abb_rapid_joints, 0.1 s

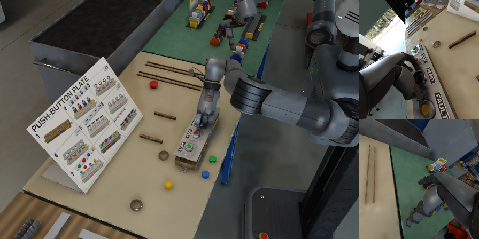R joints 75 120 -71 122 -105 77 -100, 442 -430 153, 0 0 -100, 58 -82 0, 96, tips 17 -13 122, 29 106 123, 6 107 125, -18 107 121. L joints 107 32 -99 105 101 -102 173, 500 33 71, 1 1 -100, -8 -100 -1, 21, tips 17 -21 109, 26 -70 108, 6 -45 64, -14 -43 57. Torso joints 617. Base. Camera 455 949 991, 10 -70 -71, -99 -14 0
T_ROB_R: MoveAbsJ [74.8,120.2,-71.2,122.4,-105.5,77.1,-99.9], vmax, fine, tool0;
T_ROB_R: g_MoveTo 96.0;
T_ROB_R: Set_thumb [16.8,-12.7,121.9];
T_ROB_R: Set_index [29.1,106.0,123.5];
T_ROB_R: Set_middle [5.6,107.0,124.6];
T_ROB_R: Set_ring [-18.0,106.8,121.1];
T_ROB_L: MoveAbsJ [107.0,32.4,-98.8,104.5,100.6,-102.3,172.6], vmax, fine, tool0;
T_ROB_L: g_MoveTo 20.5;
T_ROB_L: Set_thumb [17.2,-20.5,108.6];
T_ROB_L: Set_index [26.1,-70.4,108.3];
T_ROB_L: Set_middle [5.6,-44.7,63.6];
T_ROB_L: Set_ring [-13.6,-43.0,56.6];
Set_torso [617.5];
Set_base [0.0,0.0,0.0];

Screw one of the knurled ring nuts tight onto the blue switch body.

T_ROB_L: MoveAbsJ [107.6,32.1,-99.8,104.4,100.9,-101.2,172.6], vmax, fine, tool0;
T_ROB_L: g_MoveTo 5.4;
T_ROB_L: Set_thumb [18.0,-26.0,107.7];
T_ROB_L: Set_index [25.2,-65.0,106.3];
T_ROB_L: Set_middle [5.6,-44.8,63.5];
T_ROB_L: Set_ring [-13.5,-43.1,56.7];
